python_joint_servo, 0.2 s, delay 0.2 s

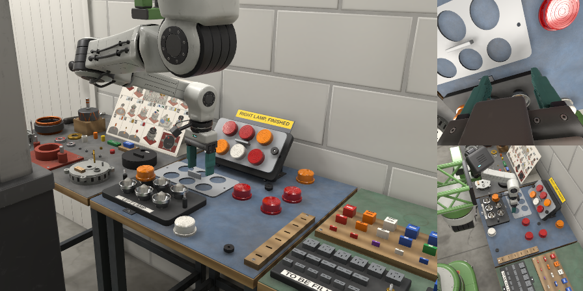R joints -89 80 113 95 -77 -69 -4, 663 280 90, 0 0 -100, -12 -99 0, 70. Torso joints 519. Base. Camera -262 -526 613, 73 58 -35, 63 -78 2
arm.servo_j([-1.552, 1.401, 1.970, 1.659, -1.349, -1.199, -0.068])
arm.gripper.move(0.070)
torso.move(0.519)
base.move(0.000, 0.000, 0.000)

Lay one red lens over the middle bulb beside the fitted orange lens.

arm.servo_j([-1.352, 1.327, 1.944, 1.640, -1.285, -1.231, -0.268])
torso.move(0.518)
